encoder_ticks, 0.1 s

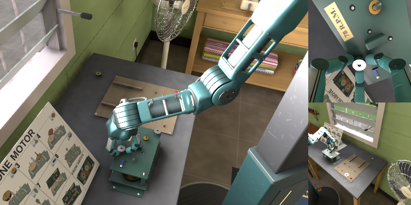R joints -87 19 69 -40 -89 -87, 172 416 95, 0 0 -100, -100 9 0, 27, tips 0 -22 152, 19 11 152, -19 11 151. Torso joints 839. Base. Camera -383 618 892, 63 -34 -70, -40 -91 9
1060,2263,2838,1596,1033,1057,27,0,-22,152,19,11,152,-19,11,151,839,0,0,2048

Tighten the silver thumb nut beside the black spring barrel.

1063,2219,2901,1603,1139,904,22,0,-19,153,16,9,153,-17,10,152,839,0,0,2048
